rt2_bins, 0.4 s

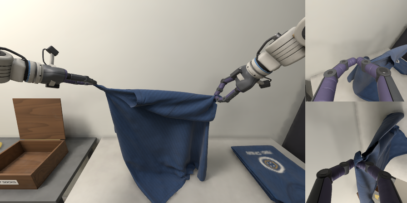R 588 -253 445, 60 31 -74, -80 21 -57, 0, tips 0 -10 144, 0 7 144. L 590 234 498, 73 -59 -35, -53 -81 25, 0, tips 0 8 148, 0 -6 147. Base. Head 0 22. Camera 115 1 612, 93 0 -37, 0 -100 0

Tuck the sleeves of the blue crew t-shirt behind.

0 135 123 71 118 139 130 255 128 128 128 128 128 128 133 130 107 128 134 128 255 128 128 128 128 128 128 128 128 128 128 128
